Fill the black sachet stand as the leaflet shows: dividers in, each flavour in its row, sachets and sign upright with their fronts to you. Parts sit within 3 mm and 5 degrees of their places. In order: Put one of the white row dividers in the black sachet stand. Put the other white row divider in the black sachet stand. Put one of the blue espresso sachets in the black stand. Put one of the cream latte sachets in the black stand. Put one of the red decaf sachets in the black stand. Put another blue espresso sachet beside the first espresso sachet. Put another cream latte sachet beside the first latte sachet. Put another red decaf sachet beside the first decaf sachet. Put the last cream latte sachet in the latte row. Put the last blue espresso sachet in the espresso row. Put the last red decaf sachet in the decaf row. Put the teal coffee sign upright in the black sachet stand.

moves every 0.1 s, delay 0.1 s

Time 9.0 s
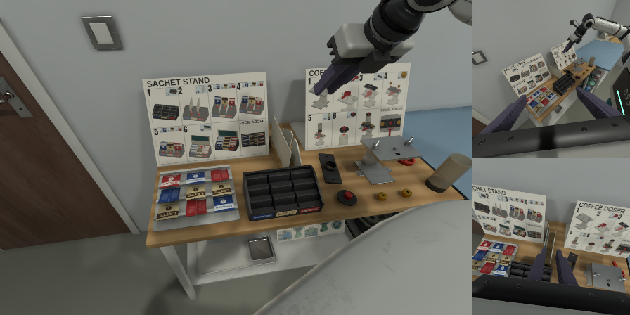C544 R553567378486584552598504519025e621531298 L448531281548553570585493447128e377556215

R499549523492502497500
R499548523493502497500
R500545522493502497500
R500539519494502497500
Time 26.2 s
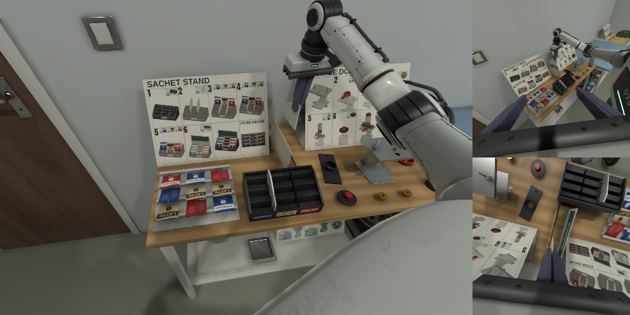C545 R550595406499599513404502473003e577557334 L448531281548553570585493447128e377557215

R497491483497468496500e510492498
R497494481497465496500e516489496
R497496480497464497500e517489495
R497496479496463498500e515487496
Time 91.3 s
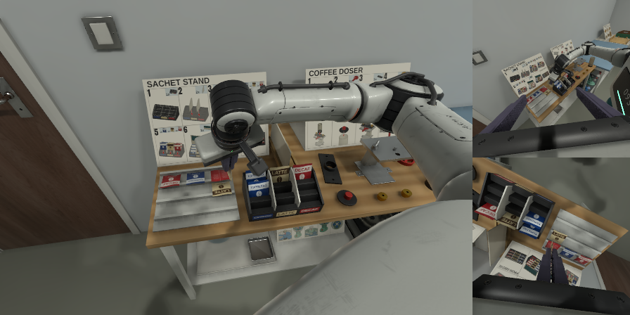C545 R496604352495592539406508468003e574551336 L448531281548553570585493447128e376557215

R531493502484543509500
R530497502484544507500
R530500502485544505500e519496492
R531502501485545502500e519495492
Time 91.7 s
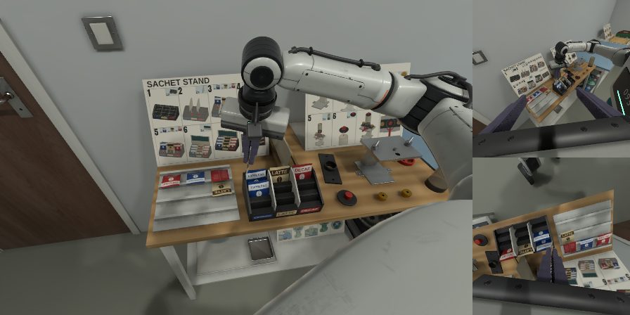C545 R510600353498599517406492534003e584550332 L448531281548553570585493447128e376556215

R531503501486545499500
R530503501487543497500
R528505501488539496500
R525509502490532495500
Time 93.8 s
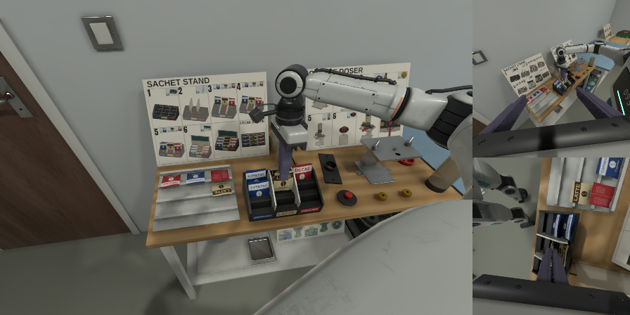C545 R533621353504598482486518597003e595553326 L448531281548553570585493447128e376556215

R501513498
R500510499
R500506500
R500503500
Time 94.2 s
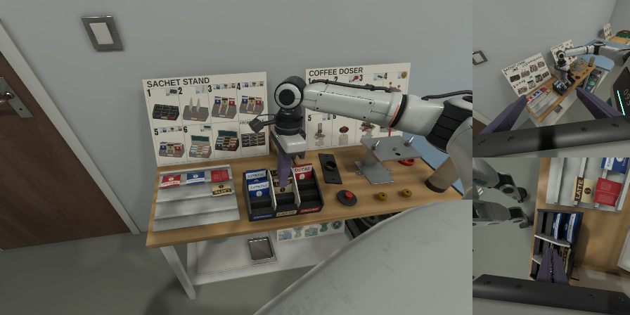C545 R533626353504598483486518597003e595555326 L448531281548553570585493447128e376556215

hold
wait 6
R500500500500500500511
hold
hold
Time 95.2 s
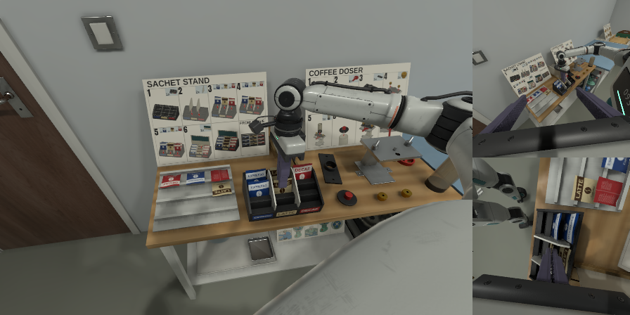C545 R533627353504598483486518597003e595555325 L448531281548553570585493447128e376556215

hold
hold
hold
hold
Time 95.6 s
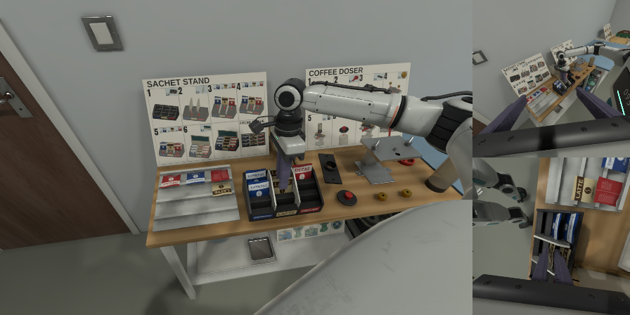C545 R534627353504598483486518597014e595555325 L448531281548553570585493447128e376556215

R500495500
R499487502
R495479504501496501500
R490474505503491502508
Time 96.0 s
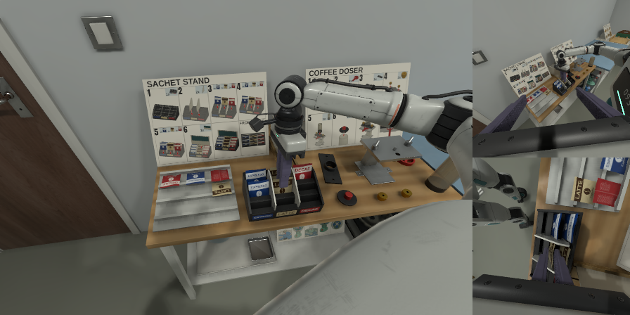C545 R533624353504598483486518597014e595554326 L448531281548553570585493447128e376556215

R481477504505482503500e491493507
R472484503508472504500
R465491503511464504500
R461495502512459503500
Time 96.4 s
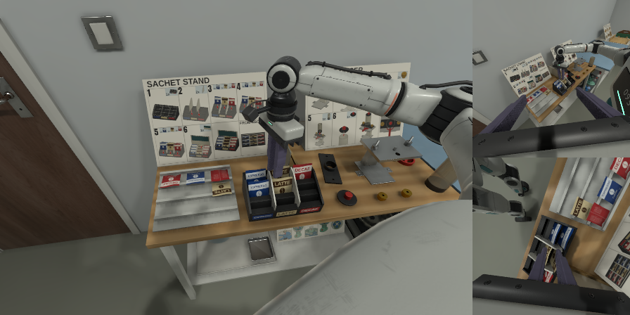C544 R525615355503600492458509591022e591552328 L448531281548553570585493447128e376556215

R459498501513456501500
R458499502514456499500
R458501502514457497500e472501510
R458504501514457494500e470499510
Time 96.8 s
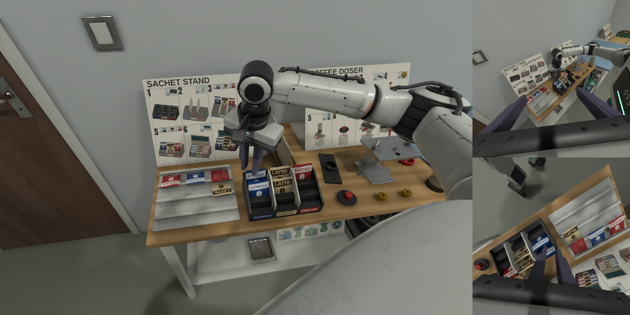C545 R507613356500599513411494545022e581554333 L448531281548553570585493447128e376556215

R458507501515457492500
R458509501516458490500
R458509501516459487500
R458510501516460485500
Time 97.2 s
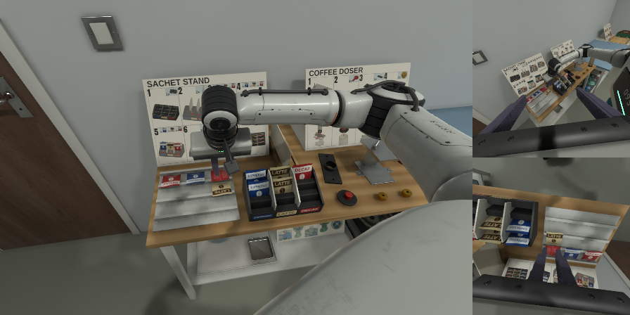C545 R488616357496594535402504480022e566555337 L448531281548553570585493447128e376556215

R458510501516461483500e459497502
R459510501517461481500e459494500
R459509501518463479500
R458510500518465477500
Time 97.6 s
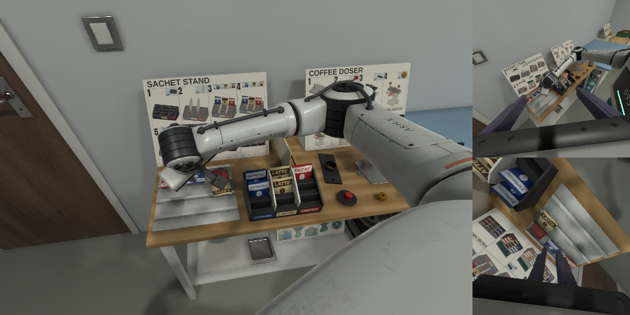C545 R469621357493584554436538433022e546554338 L448531281548553570585493447128e377556215

R461510501516468477500
R466512502515472478500
R474515503512479483500
R482518503508487489500
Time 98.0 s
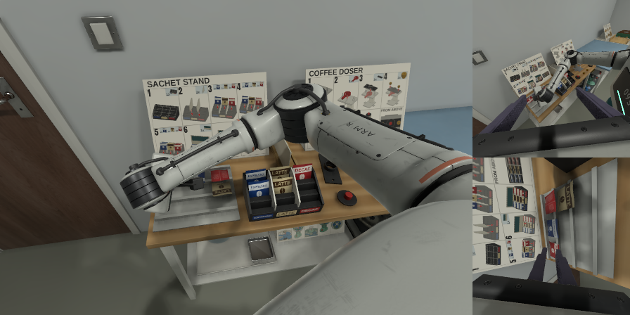C544 R452626358490571570493570429022e526554334 L448531281548553570585493447128e377556215

R491517503504493494500e487505493
R497513503
R500507502
R501504500
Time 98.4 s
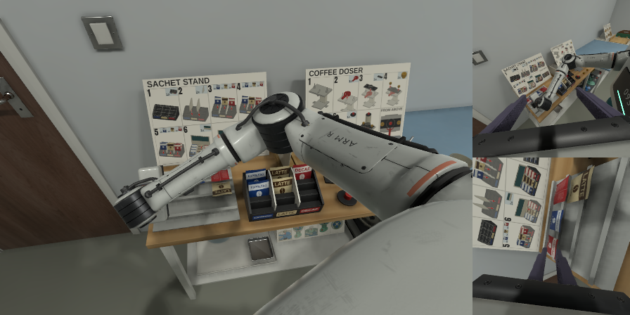C545 R447632360489566574510575435022e519556330 L448531281548553570585493447128e377556215

hold
R500500500
hold
R500501501
R500504501
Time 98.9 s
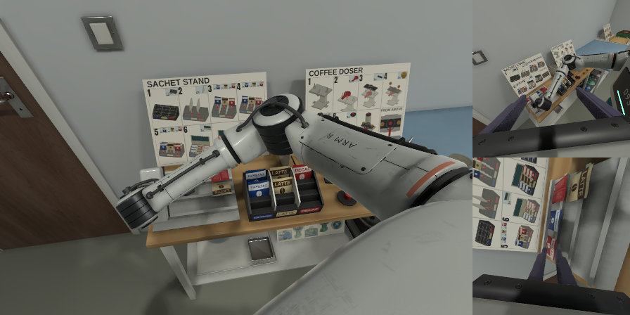C545 R447633360489567574510575434022e520557330 L448531281548553570585493447128e376556215

R500509501
R500514502
R500513505
R499508508
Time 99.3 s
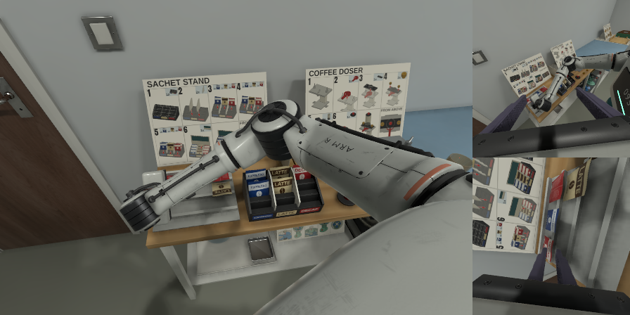C544 R447638361489567574510575434022e519559329 L448531281548553570585493447128e377556215

R498501509
R498496509
R498492509
R499491509
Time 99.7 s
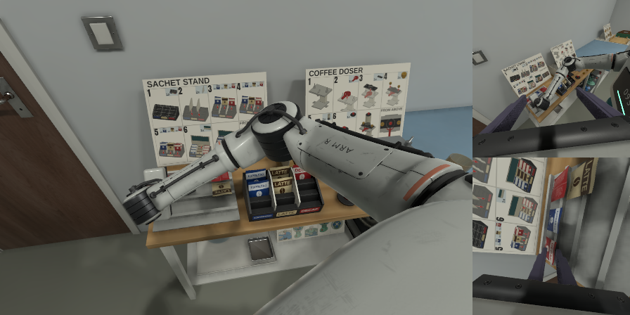C545 R446638365489567574510575434022e519560329 L448531281548553570585493447128e377556215

R499492509500501500500
R499495508
R499498505
hold
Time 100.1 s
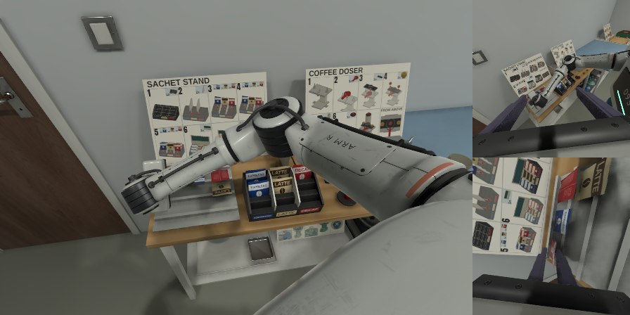C545 R446635368489567574509575434022e520558330 L448531281548553570585493447128e377556215

hold
R500500500500500500484
hold
hold
hold
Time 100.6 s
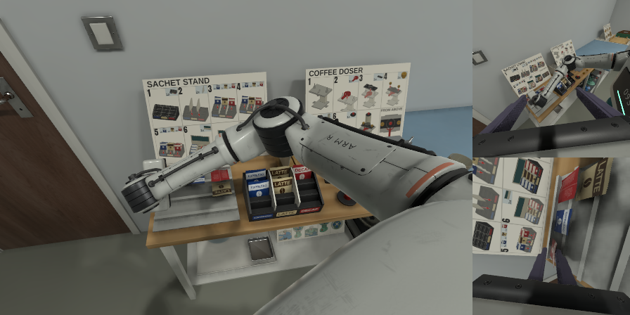C545 R446635369489567574509575434022e520558330 L448531281548553570585493447128e377556215

hold
hold
hold
hold
R501497497
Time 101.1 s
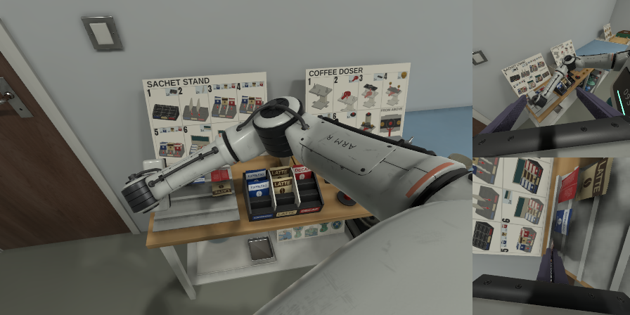C545 R446635369489567574509575434003e520558330 L448531281548553570585493447128e377556215

R502493493
R504487488499502502500e504490504
R510481485497505504500
R522478488492512511500
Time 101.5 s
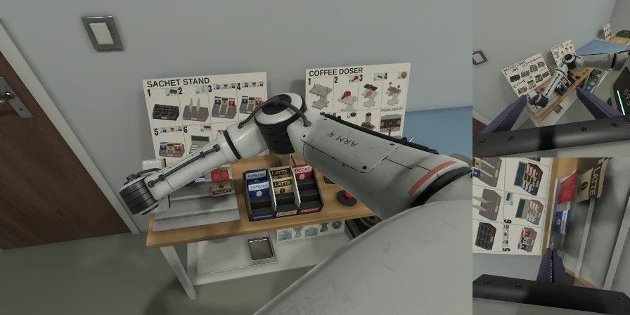C545 R447632365489567573507574433003e521556331 L448531281548553570585493447128e377556215

R533477493488520518500
R540476497485526521500
R543476499484530522500e550493512
R545476499484532521500e550494508
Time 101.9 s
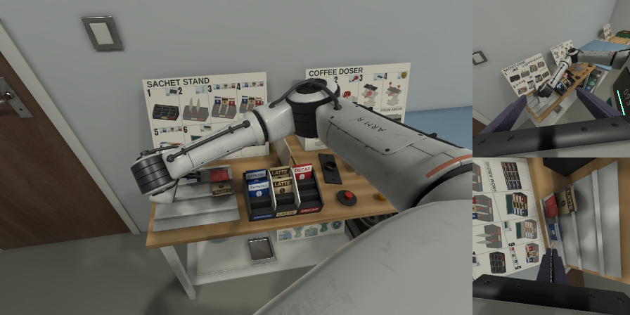C545 R460621361490576564471560425003e536552337 L448531281548553570585493447128e376557215

R545475499484533520500e549495504
R545475499484534518500e548493501
R545476499484535516500
R546479498484537515500
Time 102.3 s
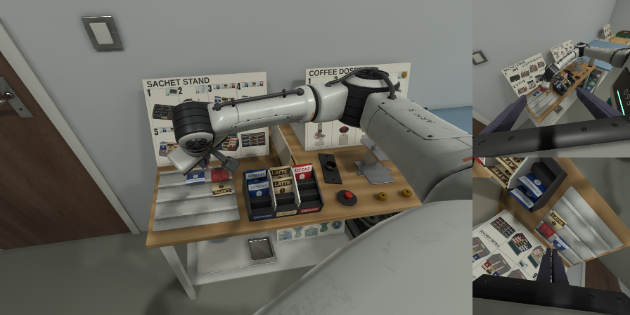C545 R479610361493587549423526442003e559549339 L448531281548553570585493447128e376556215

R547483498484538513500
R547487498484539511500
R547491498485540510500
R548496498485542508500e537494486
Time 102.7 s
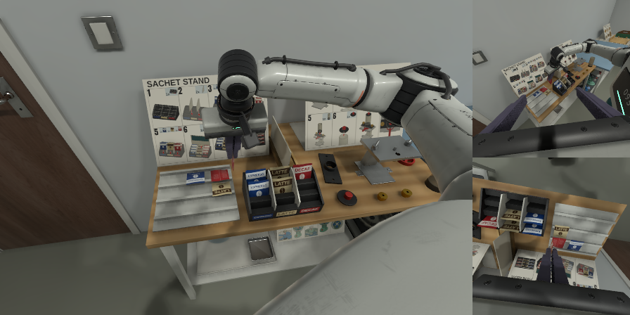C545 R500602359496595530400498492003e577547335 L448531281548553570585493447128e376556215

R549500497485543506500
R549501497485543503500
R549502497485543501500
R548502498486543499500
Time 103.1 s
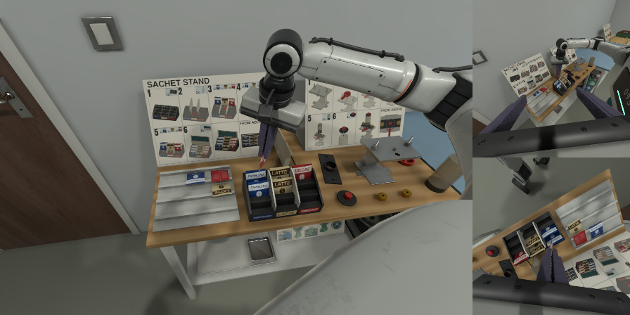C544 R521601358499600509417494556003e593546328 L448531281548553570585493447128e376557215

R547503498487541497500
R543506498489536496500
R537509498491529495500
R527514499494519496500
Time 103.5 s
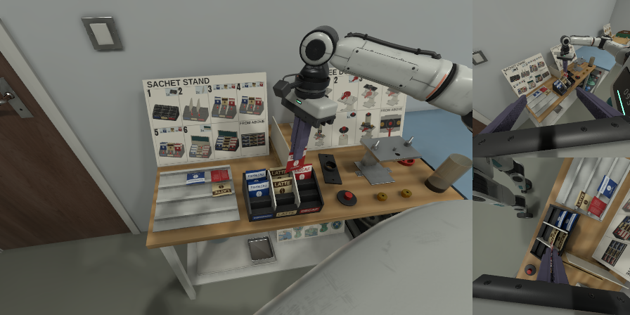C545 R542603357501599489466510593003e603545321 L448531281548553570585493447128e376557215

R518517500497510497500
R510515501499504498500
R505510501
hold
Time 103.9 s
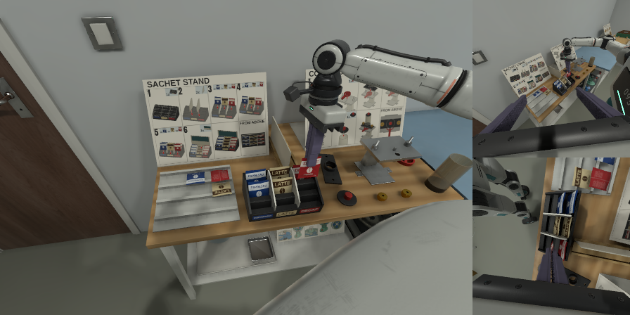C545 R551609357502598482486518597003e605545319 L448531281548553570585493447128e376557215

R500501500
hold
hold
R500502499
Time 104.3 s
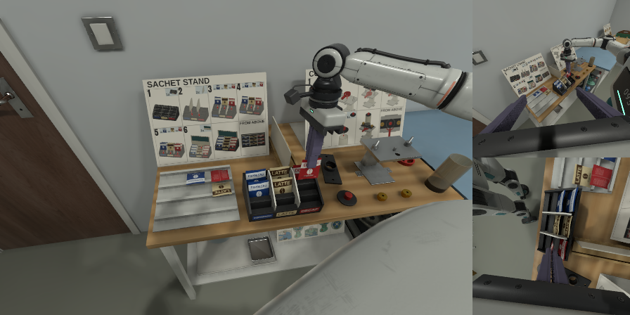C545 R551610357503598483485518597003e606545318 L448531281548553570585493447128e376557215

R500505499
R500510500
R499515500
R499518499
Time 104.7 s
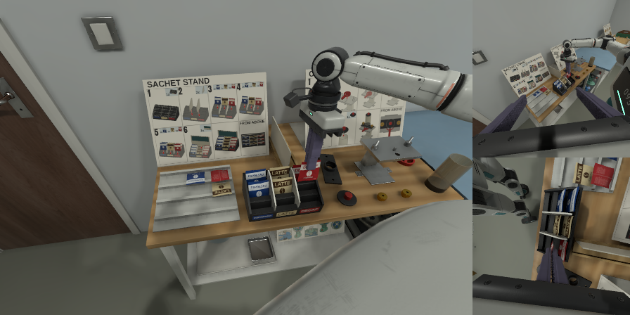C544 R551613357503598483485518597003e606546318 L448531281548553570585493447128e376557215

R500520499
R500518499
R500516499
R500514499
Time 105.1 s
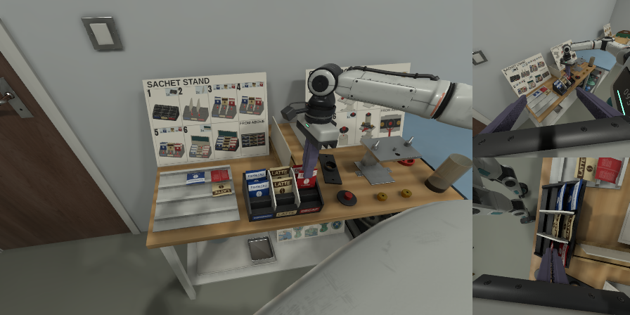C545 R551621356503598482485518597003e605547318 L448531281548553570585493447128e376557215

R501512498
R500509498
R500506499
R500503500
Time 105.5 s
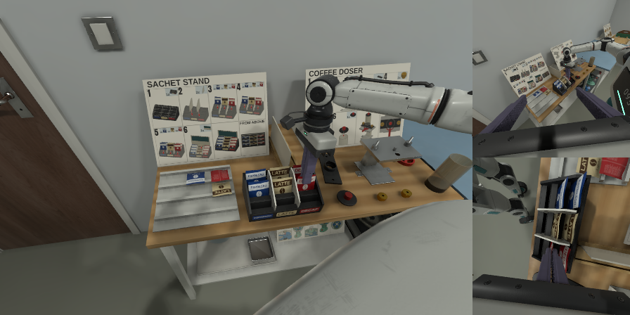C545 R551626355503598483485518597003e605548318 L448531281548553570585493447128e376557215

hold
hold
R500500500500501499511
hold
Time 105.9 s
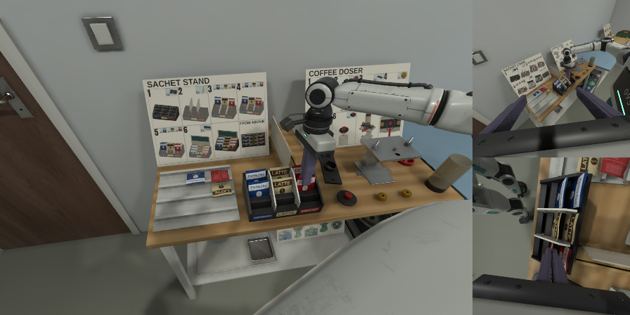C545 R551627355503598483485518597003e605548318 L448531281548553570585493447128e376557215

R500500500500500500500
hold
hold
hold
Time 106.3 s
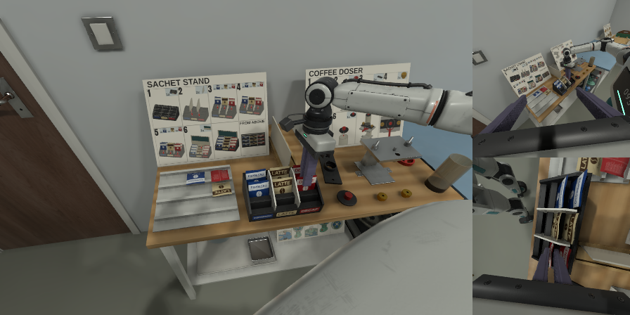C545 R551627355503598483486518597014e605549318 L448531281548553570585493447128e376557215

hold
hold
R500498500
R499491502
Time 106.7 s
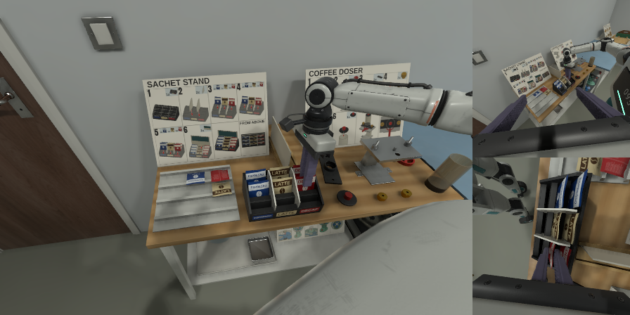C545 R552627355503598483486518597014e605549318 L448531281548553570585493447128e376557215

R498483503501499500500
R495477503502493501500
R490475503504486503508
R483481501507476504500
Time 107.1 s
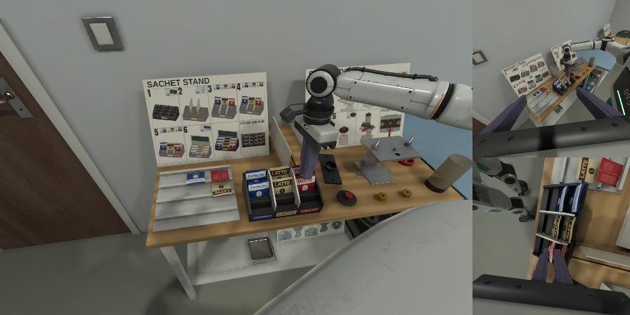C545 R550619357503599486478515597014e605547318 L448531281548553570585493447128e376557215

R478489498509467504500e500495501
R473494497511461503500
R470496497513457502500
R469497496514455500500
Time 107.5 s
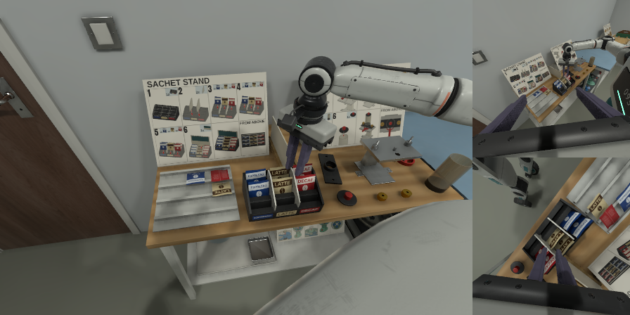C544 R539614356501600502431499573022e605546319 L448531281548553570585493447128e376557215

R469497496514455498500
R469497496515456495500
R470497496515456492500
R470497496515457490500e484503512
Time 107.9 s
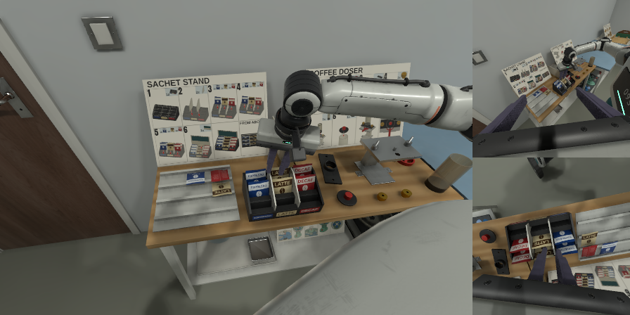C545 R525613354497597525401495510022e601548322 L448531281548553570585493447128e376557215

R470496496516458488500e478502514
R470496496517459485500
R470497496517460483500
R470499496517461481500
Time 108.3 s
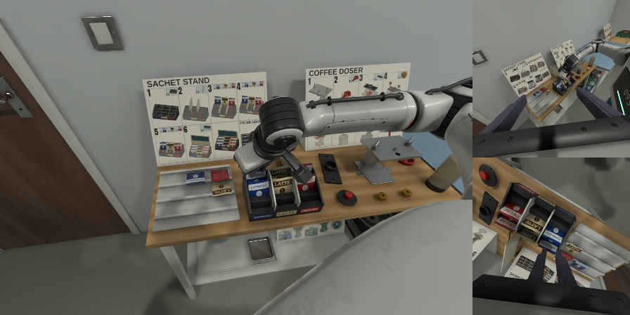C544 R512611353494589546416521449022e592549328 L448531281548553570585493447128e376556215

R470504496517463479500
R471512495517466478500
R473519496516469477500e460509511
R476527497515473478500e461510508
